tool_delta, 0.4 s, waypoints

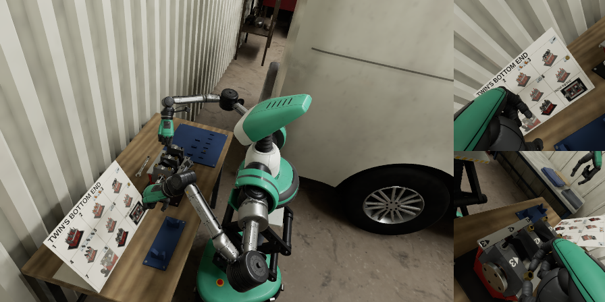R -167 930 1122, -1 100 1, 13 1 -99, 8, tips 17 30 106, 18 64 108, 7 44 74, -10 40 66, -22 39 59. L -140 830 645, 0 100 -1, 97 0 -24, 22, tips 15 -21 124, 15 -72 125, 6 -43 74, -10 -40 66, -21 -39 60. Base. Camera 1112, 9 63 77, 99 -14 0

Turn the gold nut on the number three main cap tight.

R501503505499500396499t500500500i500500500m500500500r500500500l500500500 L500500500500500500500t500500500i500500500m500500499r500500500l500500500 B500500500
